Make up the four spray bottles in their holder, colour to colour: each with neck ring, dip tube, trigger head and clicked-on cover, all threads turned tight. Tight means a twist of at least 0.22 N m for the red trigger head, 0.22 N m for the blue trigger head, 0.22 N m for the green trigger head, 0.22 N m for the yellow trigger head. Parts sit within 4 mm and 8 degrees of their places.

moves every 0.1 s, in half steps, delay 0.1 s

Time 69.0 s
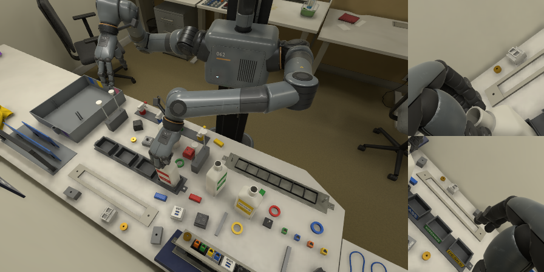C553 R416618417499600499474499403096t517487622i529606623m506607625r487540570e424633504 L466650340498600501546500589018t517473624i525438625m506440624r486457556e568595364

Rt500503501i500498501m500497500r500500498 Lt501492498i500505498
Rt500508502i499492501m500492500 Lt500497500i500502500m500501500
Rt500512502i499489501m500488500 Lt500501500i500499500m500499500
Rt500510501i499489500m500488500 Lt500501500i500499500m500498500
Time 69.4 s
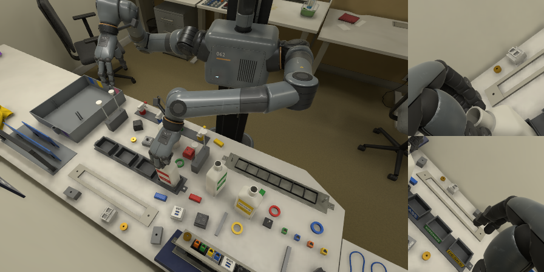C553 R416618417499600499474499403092t517492623i528600625m506601625r487540567e424633504 L466650340498600501546500589019t516474624i525437625m506440624r486457556e568595364

Rt500511500i499489500m500488500 Lt500502500i500498500m500498500
Rt500509500i499488500m500488500 Lt500502500i500497500m500497500
Rt500510500i499488500m500488500 Lt500505500i501493500m500493500r500501502
Rt500511500i499489500m500488500 Lt501507500i501491500m500488500r500501505
